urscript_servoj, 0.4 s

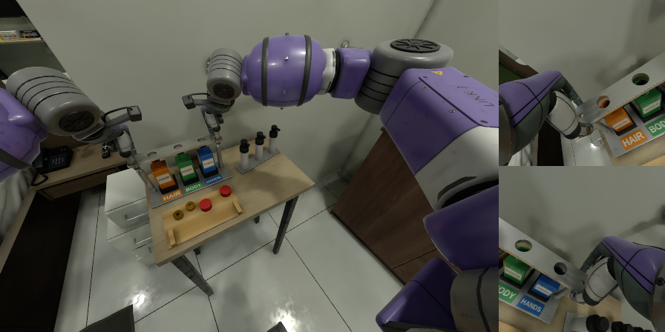R joints 131 43 -98 99 -117 67 -118, 621 -152 152, -1 0 -100, 100 1 -1, 22, tips 15 20 124, 15 69 125, 6 45 63, -10 42 56. L joints 123 32 -88 96 57 -77 67, 620 73 152, -1 0 -100, -100 0 1, 21, tips 15 -21 124, 14 -70 125, 6 -44 63, -10 -42 56. Torso joints 327. Base. Head -29 45. Camera 185 -39 450, 62 -34 -70, -48 -88 0
servoj([2.2848, 0.7590, -1.7067, 1.7264, -2.0369, 1.1685, -2.0569]) # right
rq_move(198) # right
set_thumb([0.015, 0.020, 0.124]) # right
set_index([0.015, 0.069, 0.125]) # right
set_middle([0.006, 0.045, 0.063]) # right
set_ring([-0.010, 0.042, 0.056]) # right
servoj([2.1532, 0.5585, -1.5278, 1.6736, 0.9945, -1.3437, 1.1707]) # left
rq_move(200) # left
set_thumb([0.015, -0.021, 0.124]) # left
set_index([0.014, -0.070, 0.125]) # left
set_middle([0.006, -0.044, 0.063]) # left
set_ring([-0.010, -0.042, 0.056]) # left
set_torso([0.327])
set_base([0.000, 0.000, 0.0000])
set_head([-0.4991, 0.7813])

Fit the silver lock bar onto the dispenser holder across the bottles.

servoj([2.2646, 0.7535, -1.7139, 1.7144, -2.0618, 1.1486, -2.0492]) # right
rq_move(238) # right
set_thumb([0.017, 0.046, 0.117]) # right
set_index([0.019, 0.044, 0.117]) # right
servoj([2.1330, 0.5544, -1.5347, 1.6612, 0.9684, -1.3240, 1.1729]) # left
rq_move(240) # left
set_thumb([0.017, -0.048, 0.116]) # left
set_index([0.019, -0.044, 0.116]) # left
set_base([0.000, 0.000, -0.0001])
